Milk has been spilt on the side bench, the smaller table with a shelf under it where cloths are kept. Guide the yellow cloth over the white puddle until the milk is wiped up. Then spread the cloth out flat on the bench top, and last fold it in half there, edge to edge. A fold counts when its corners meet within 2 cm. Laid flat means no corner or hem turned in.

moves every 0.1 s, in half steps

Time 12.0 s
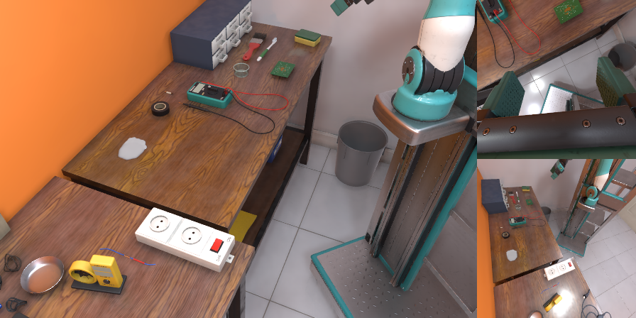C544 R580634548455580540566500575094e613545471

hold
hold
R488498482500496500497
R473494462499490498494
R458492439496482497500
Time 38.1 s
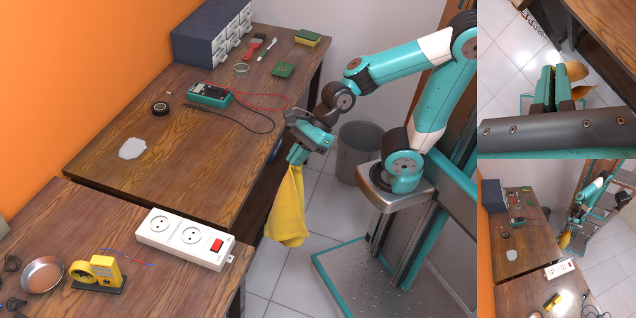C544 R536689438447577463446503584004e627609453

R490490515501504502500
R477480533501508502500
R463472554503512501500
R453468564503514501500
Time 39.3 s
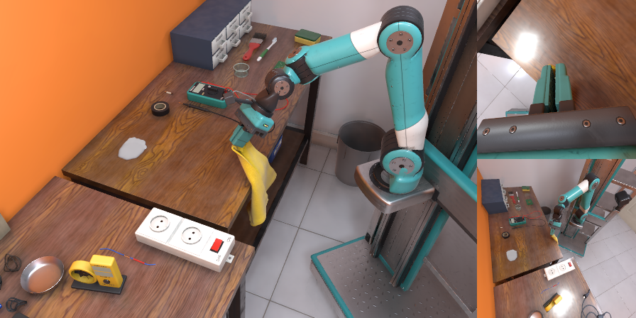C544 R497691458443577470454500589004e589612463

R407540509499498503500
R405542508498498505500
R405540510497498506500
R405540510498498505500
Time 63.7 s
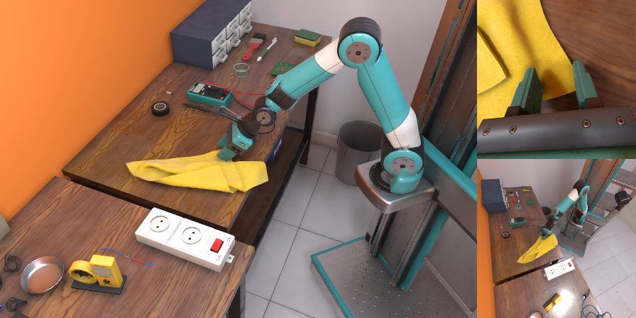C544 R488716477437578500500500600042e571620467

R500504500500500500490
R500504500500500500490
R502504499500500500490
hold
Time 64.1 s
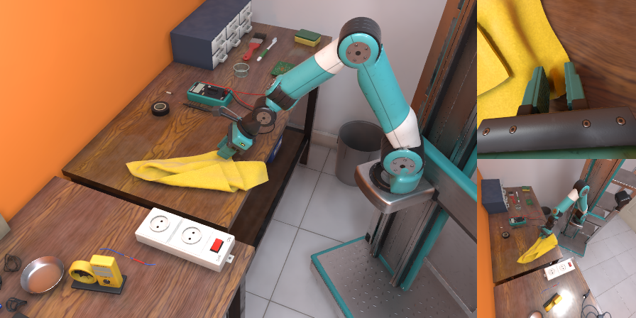C544 R488716477437578500500500600022e571620467

R500504500500500500497
R500504500501500497490
R500504500501500497491
R502504499500500500494
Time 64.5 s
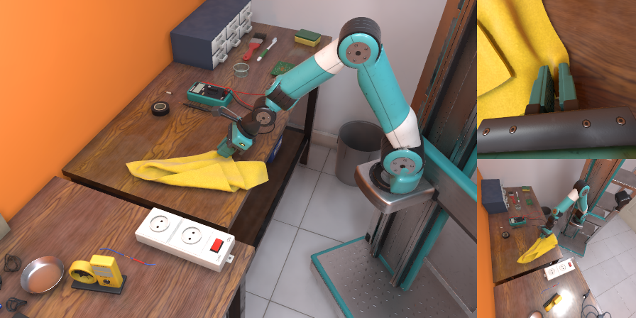C544 R488716477437578500500500600010e571620467

R502502499500500500495
hold
R500504500
hold
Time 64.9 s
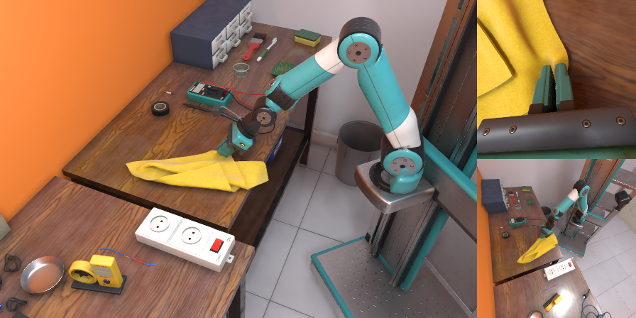C544 R488716477437578500500500600005e571620467

R500504500500500500490
hold
hold
hold
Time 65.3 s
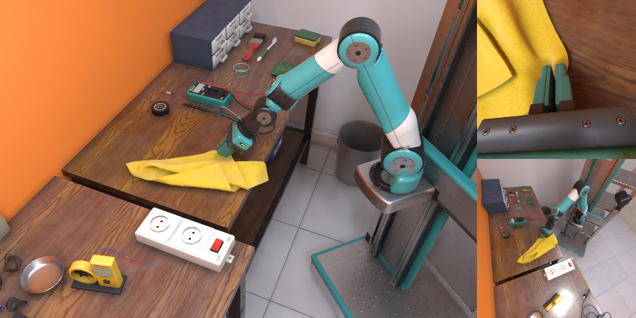C544 R488716477437578500500500600004e571620467

R500484496500498500500
R498460488500496500500
R496436475500490500500
R493426463500486500500
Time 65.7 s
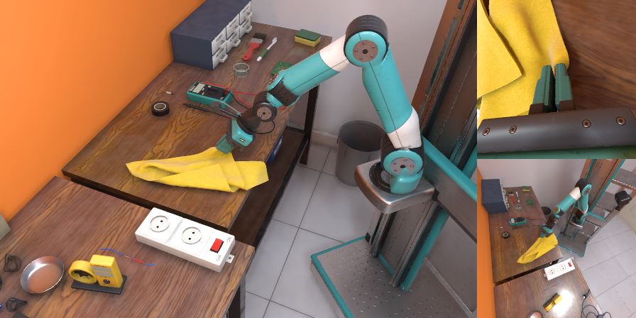C544 R488709475437578498497500600004e576618465

R490426448500484500500
R486430435500482500500
R483440425500478500500
R481450422500476500500
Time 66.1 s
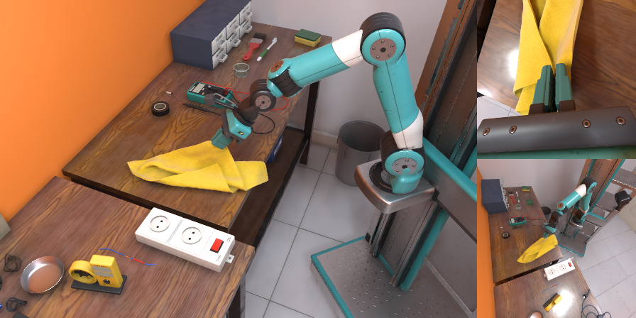C544 R485695462438578490484500599004e582614461

R478462412500476500500
R477474410500476500500
R477486415500478500500
R480496429498482501500
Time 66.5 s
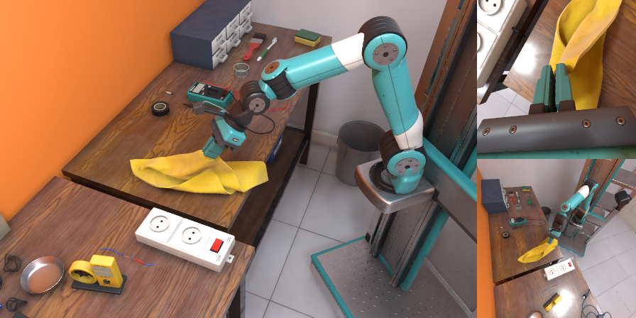C544 R481689446440578481470499595004e580615456

R485500447498486501500
R490502465500490500500
R495500482
R499500494
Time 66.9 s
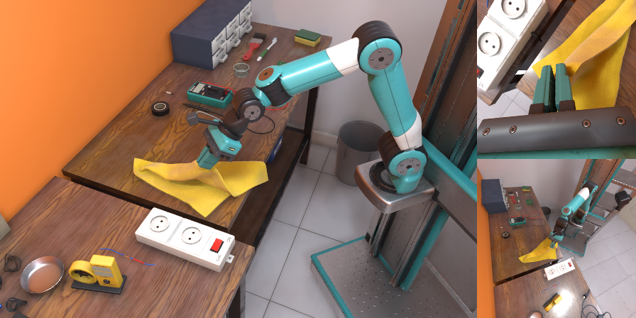C544 R478689436442578476462500592004e577616454

hold
hold
hold
R506500520500498500500
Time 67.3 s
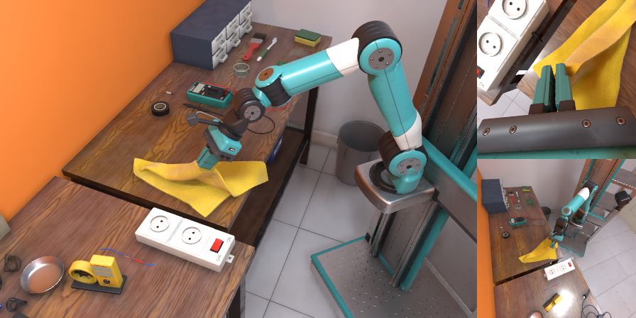C544 R478689436442578476462500592004e577616454

R513498541
R518496563500496500500
R522496574500494500500
R520502587500494500500
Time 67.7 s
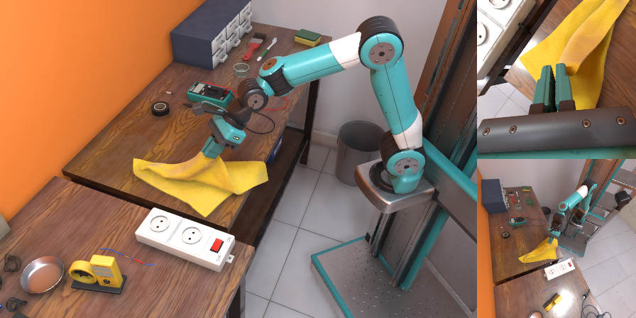C544 R482688448442578475460500591004e580615459

R515510592500492500500
R508516591500492500500
R504518596500492500500
R496520590500492500500
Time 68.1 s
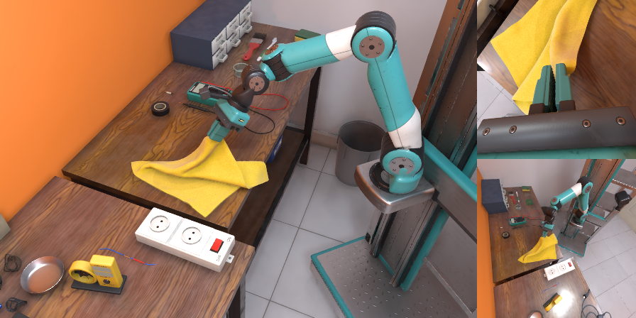C544 R484691466443577472455500589004e578617468

R490524592500490500500
R483528586498488501500
R477530588498488501500
R472530583499490503500
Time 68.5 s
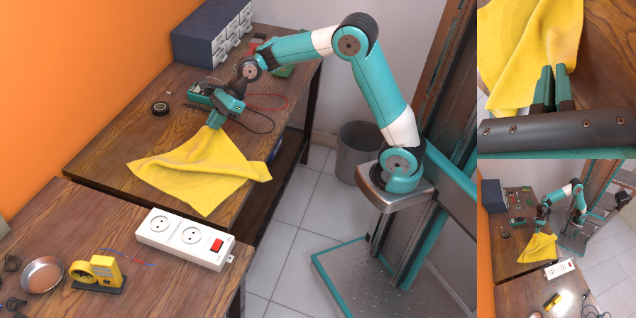C544 R481696485446577467448500586004e570624480

R469532582499488503500
R466538580497488504500
R464542572497486504500
R461542567497488504500
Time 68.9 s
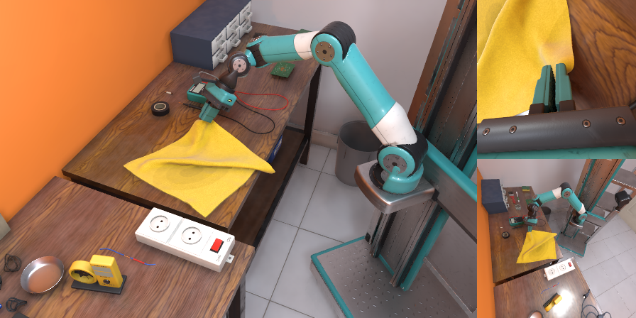C544 R474704502447576461441500581004e561637494

R462540559499488503500
R466538550499490503500
R468536542
R477526528500496500500
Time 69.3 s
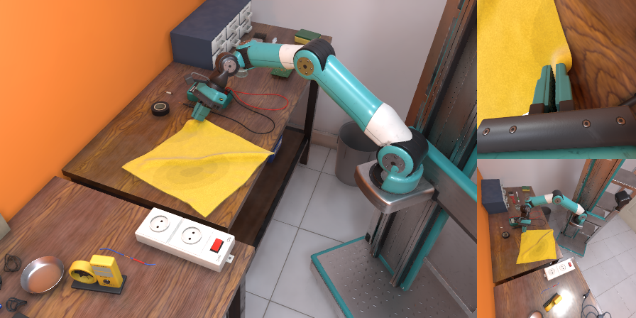C544 R466712512449575457436500577004e553654504

R483520518500496500500
R491510509
hold
hold
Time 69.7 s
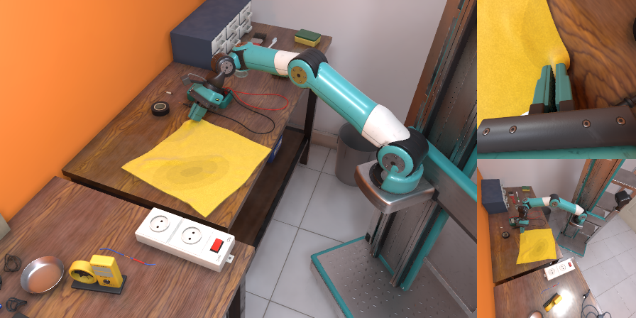C544 R464714515450575456435500576004e551662507

hold
R500500500500500500540
R501500502500500500540
R501498502500500500534
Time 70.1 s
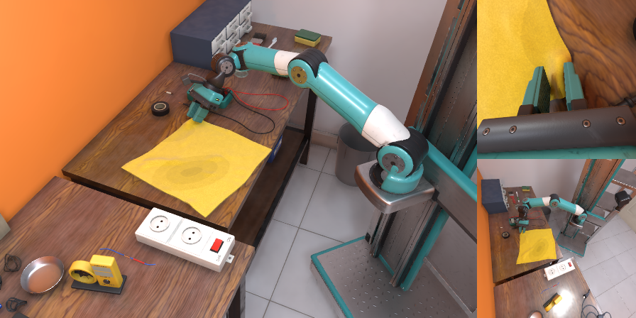C544 R464714515450575456435500576021e551662507

R500492500
R500486500
R501478497501500502505
R501464490502498504500
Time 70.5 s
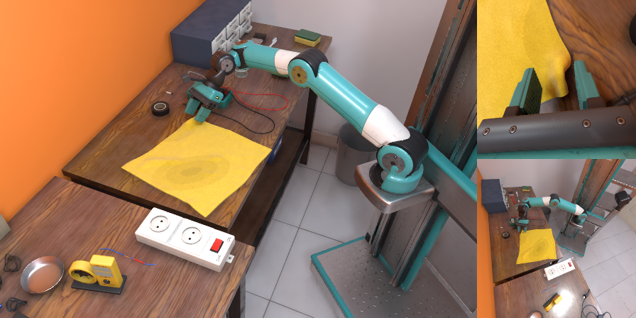C544 R464712515449575457435500576044e551661507

R501444481505496504509
R505422472507494505500
R510402463508492507504
R516396457509492509500
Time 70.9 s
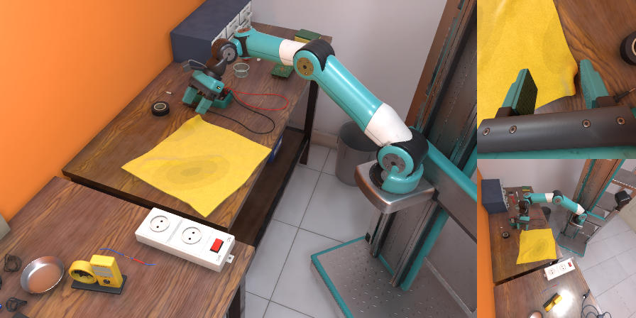C544 R465696510448574458432494573057e554651502

R518398454509492509504
R524394448509492509500
R527402449509492509504
R531398444510490510500
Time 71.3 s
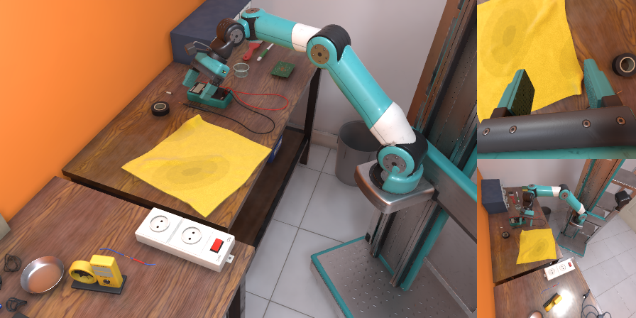C544 R469678501446574460429486569065e562636493

R533404444509490509505
R541404441509490509500
R547408440510492510504
R549414439510492510500
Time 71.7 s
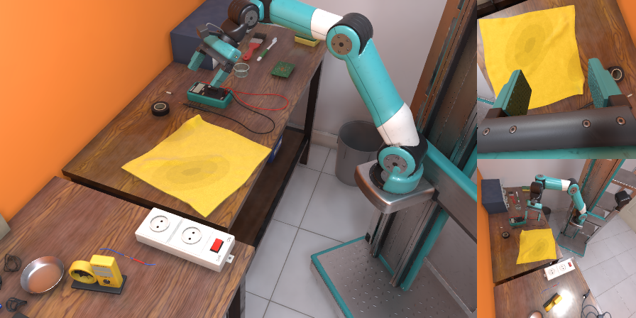C544 R477658490443573461426476563074e572624484

R552416436512492509504
R557420437511492508500
R561422436509490509504
R565428435510490510500
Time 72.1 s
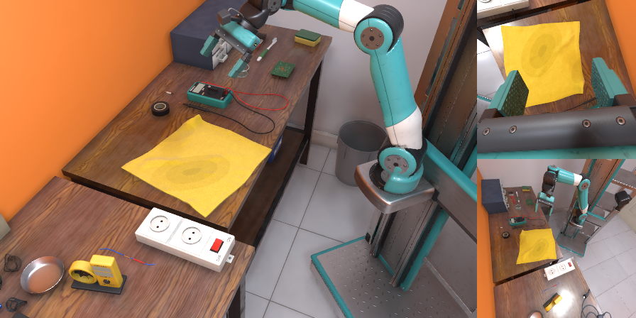C544 R490639475440571464424465555082e585615473

R570432435510492510504
R576436434510492510500
R577442436510492510504
R577448436510492510500
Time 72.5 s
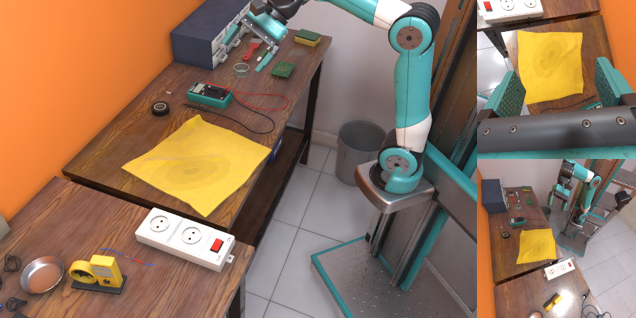C544 R505625461436569466425455548090e602609462

R570458444507492510504
R556470456506494506500
R539480472505496504500
R517492486
